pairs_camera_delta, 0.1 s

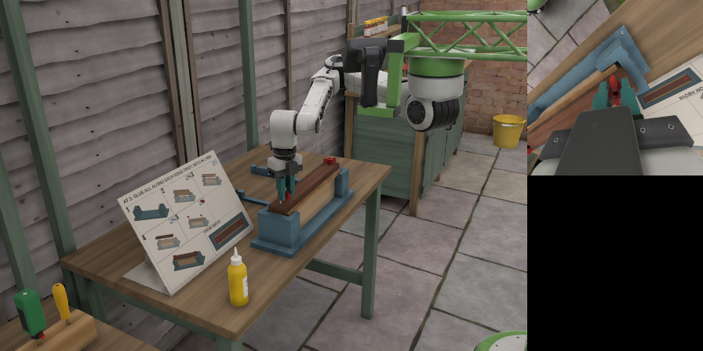R 68 56 1432, 4 92 39, -85 24 -47, 21. Base. Camera 800, -4 -92 -39

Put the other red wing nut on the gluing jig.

position x=-9 y=-1 z=+10 rotation rx=+0.1 ry=+0.0 rz=+0.1 grip=-21 | base forward=+0 left=+0 turn_left=+0.0
